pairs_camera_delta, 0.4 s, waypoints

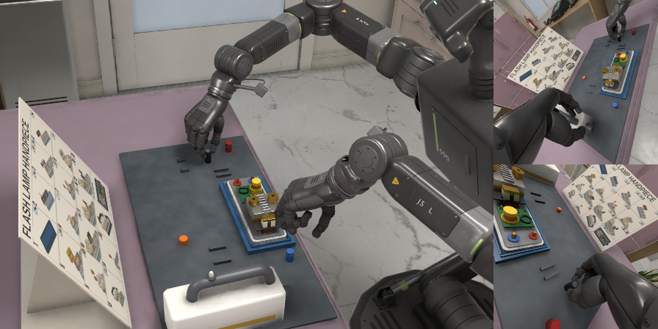R -94 -31 1560, -3 80 60, -65 43 -62, 7, tips 15 31 124, 15 62 126, 6 44 75, -10 40 66, -21 39 60. L 103 112 1143, -3 80 59, 93 24 -28, 25, tips 15 -27 124, 24 -67 125, 6 -67 125, -10 -40 66, -22 -39 59. Camera 950, 3 -80 -60

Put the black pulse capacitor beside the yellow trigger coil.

R: position x=+0 y=+0 z=+0 grip=-7 thumb thumb_x=+0 thumb_y=+4 thumb_z=-1 index index_x=+1 index_y=-7 index_z=-2 middle middle_x=+0 middle_y=+0 middle_z=-1 ring ring_x=+0 ring_y=+0 ring_z=-1 little little_x=+0 little_y=+0 little_z=-1 | L: grip=-1 thumb thumb_x=+0 thumb_y=+0 thumb_z=+0 index index_x=+0 index_y=+0 index_z=+0 middle middle_x=+0 middle_y=+0 middle_z=+0 ring ring_x=+0 ring_y=+0 ring_z=+0 little little_x=+1 little_y=+0 little_z=+0
